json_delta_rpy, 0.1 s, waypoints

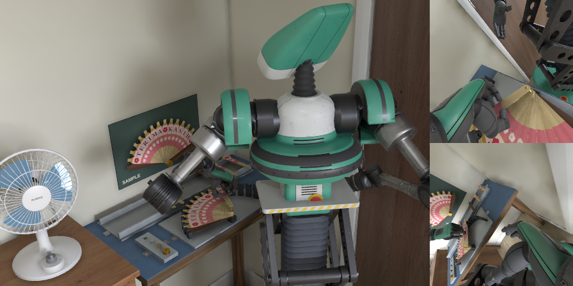R 180 -85 108, -17 96 -23, 85 2 -52, 96, tips 15 -12 123, 21 106 124, 4 106 125, -13 107 122, -28 104 102. L 267 241 64, 3 2 -100, -24 97 2, 9, tips 18 -29 107, 18 -63 109, 7 -43 68, -10 -42 61, -21 -40 56. Base. Camera -1293 283 1015, 91 -1 -42, -4 -100 -6

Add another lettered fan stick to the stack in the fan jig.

{"right": {"position": {"x": 0.2, "y": -0.1, "z": -0.1}, "rotation": {"roll": -0.1, "pitch": 0.0, "yaw": 0.1}, "index": {"index_x": 0.0, "index_y": -0.1, "index_z": 0.0}, "ring": {"ring_x": 0.0, "ring_y": -0.1, "ring_z": 0.0}}, "left": {"position": {"x": -0.1, "y": -0.6, "z": -1.3}, "grip": 0.06, "thumb": {"thumb_x": -0.6, "thumb_y": -1.8, "thumb_z": -1.2}, "index": {"index_x": 0.4, "index_y": 3.7, "index_z": -1.5}, "middle": {"middle_x": 0.0, "middle_y": 0.0, "middle_z": -0.1}, "ring": {"ring_x": -0.8, "ring_y": 0.8, "ring_z": 0.4}, "little": {"little_x": 0.3, "little_y": 0.0, "little_z": 0.0}}, "base": {"forward": -0.2, "left": 0.0, "turn_left": 0.0}}
